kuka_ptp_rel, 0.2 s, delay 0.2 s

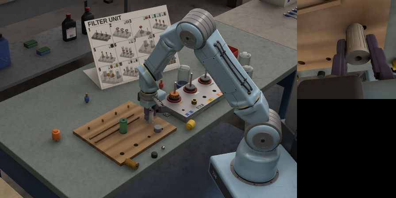R joints 28 34 -26 118 16 39 -23, 351 -330 899, 0 0 -100, -87 -50 0, 27. Torso joints 511. Base. Camera 802 1040 1918, -26 -80 -55, -96 29 4

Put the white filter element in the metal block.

PTP_REL {A1 -0.24, A2 -0.38, A3 -0.30, A4 -0.09, A5 -0.46, A6 0.54, A7 0.12}
GRIP(18.8)
